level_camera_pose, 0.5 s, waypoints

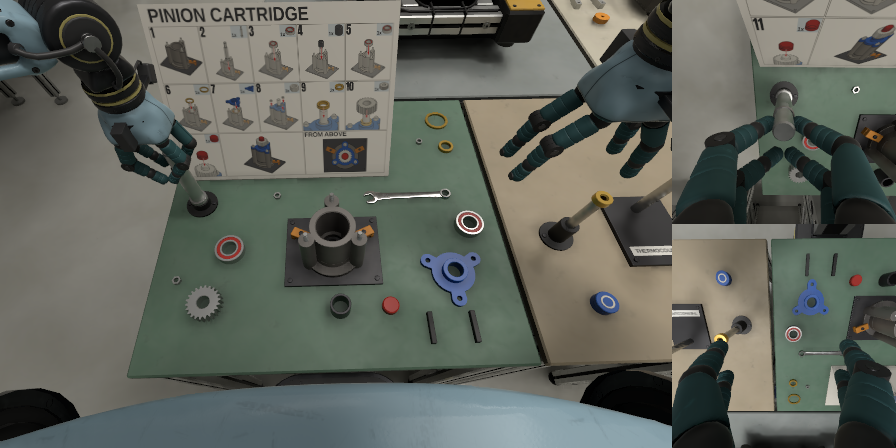R 280 300 261, 0 100 0, -100 0 -3, 112, tips 19 -66 131, 19 66 131, -19 66 131, -19 -66 131. L -263 405 332, 0 100 0, 100 0 3, 14, tips 19 15 131, 19 -16 131, -19 -8 129, -19 8 128. Base. Camera 542, 0 87 49, 100 0 0
R570575315500600500400500497112t500500500i500500500m500500500r500500500 L434601333500600500600500503014t500500500i500500500m500500500r500500500 B500500500

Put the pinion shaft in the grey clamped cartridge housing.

L434598333500600500600500503000t500479490i500532483m500523487r500478487
